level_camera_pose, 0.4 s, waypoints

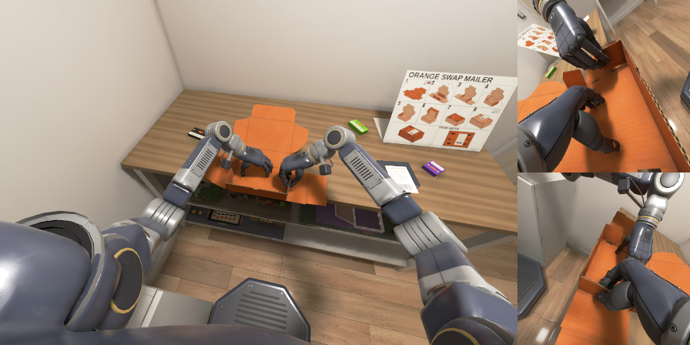R 110 564 377, -3 99 -15, -96 1 27, 0, tips 16 39 124, 21 52 125, 5 53 126, -12 47 121, -28 49 109. L -13 599 446, 1 100 1, -100 1 -1, 83, tips 15 2 124, 21 -94 126, 4 -97 125, -12 -97 121, -27 -96 107. Base. Head 12 53. Camera 615, 0 80 61, 100 0 0
R528641344497599485404501527000t500500500i500500500m500500500r500500500l500500500 L497650362501600501400501499083t500500500i500500500m500500500r500500500l500500500 B500500500 E500500

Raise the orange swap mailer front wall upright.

R528644346497599486404501528000t498511496i499494498m500495498r500499500l500501500 L496652361499600500400499498082t500499500m500501501l500499500
